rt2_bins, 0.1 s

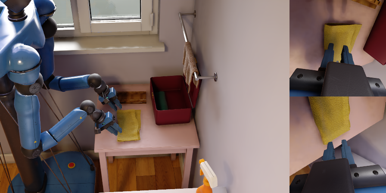R 416 -69 77, 62 0 -78, 78 1 62, 20. L 415 120 75, 50 -1 -87, 87 1 50, 21. Base. Camera 495 -1392 1468, 4 75 -66, 100 -5 0

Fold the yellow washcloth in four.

0 128 125 128 127 126 128 187 131 129 127 130 133 128 186 128 128 128
